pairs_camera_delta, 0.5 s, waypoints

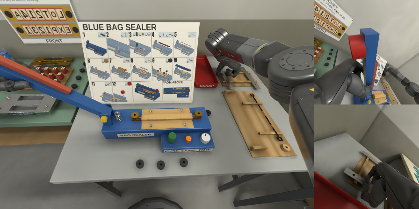R 339 -140 685, 2 63 78, 100 -7 3, 5, tips 18 32 107, 18 60 108, 6 44 69, -10 40 61, -21 39 55. L -294 -62 310, 98 9 17, 4 77 -64, 16, tips 15 -25 124, 15 -66 126, 6 -45 62, -10 -43 55, -22 -41 51. Base. Head -4 40. Camera 446, 1 -64 -77

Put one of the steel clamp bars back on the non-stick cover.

R: position x=+2 y=-35 z=-50 rotation rx=-0.2 ry=+3.9 rz=+4.6 grip=-5 thumb thumb_x=+0 thumb_y=+2 thumb_z=-2 index index_x=+0 index_y=-3 index_z=-2 middle middle_x=+0 middle_y=+0 middle_z=-2 ring ring_x=+0 ring_y=+1 ring_z=-1 little little_x=+0 little_y=+0 little_z=-1 | L: position x=+0 y=+0 z=-1 grip=-15 thumb thumb_x=+3 thumb_y=-15 thumb_z=-4 index index_x=+2 index_y=+16 index_z=-4 middle middle_x=+0 middle_y=+0 middle_z=+0 ring ring_x=+0 ring_y=+0 ring_z=+0 little little_x=+0 little_y=+0 little_z=+0 | base forward=+0 left=+0 turn_left=+0.0
